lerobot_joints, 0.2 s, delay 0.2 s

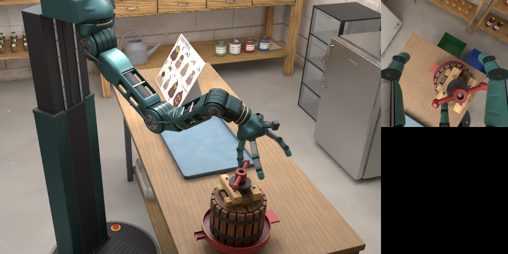R joints 9 51 78 34 -79 123, 734 -46 322, 46 -6 -89, -60 -76 -26, 148, tips 0 -84 152, 72 42 152, -79 45 150. Torso joints 702. Base. Camera 1107 -1163 1143, -42 75 -52, 86 50 2
{"j1.pos": 9.4, "j2.pos": 51.4, "j3.pos": 77.6, "j4.pos": 34.3, "j5.pos": -79.3, "j6.pos": 122.7, "grip.pos": 100, "thumb_x.pos": 0.0, "thumb_y.pos": -84.5, "thumb_z.pos": 152.1, "index_x.pos": 72.3, "index_y.pos": 41.7, "index_z.pos": 152.5, "middle_x.pos": -78.6, "middle_y.pos": 45.4, "middle_z.pos": 149.7, "t1.pos": 702.1, "forward.pos": 0.0, "left.pos": 0.0, "turn_left.pos": 0.0}

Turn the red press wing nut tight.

{"j1.pos": 9.2, "j2.pos": 51.5, "j3.pos": 76.8, "j4.pos": 34.1, "j5.pos": -77.8, "j6.pos": 122.8, "grip.pos": 94, "thumb_x.pos": 0.0, "thumb_y.pos": -84.7, "thumb_z.pos": 152.4, "index_x.pos": 72.1, "index_y.pos": 41.7, "index_z.pos": 152.8, "middle_x.pos": -61.5, "middle_y.pos": 35.5, "middle_z.pos": 156.1, "t1.pos": 702.1, "forward.pos": 0.1, "left.pos": 0.0, "turn_left.pos": 0.0}
